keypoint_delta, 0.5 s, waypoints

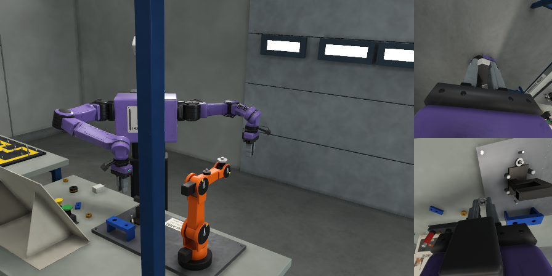R -367 787 1644, 0 100 2, 83 1 -56, 18. L 250 709 1953, 0 100 0, -49 -1 -87, 26. Base. Camera 925, 1 31 95, 100 -3 0

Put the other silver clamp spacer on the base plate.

R556514391515501487486501507 L500501500500500500500500500 B500500500
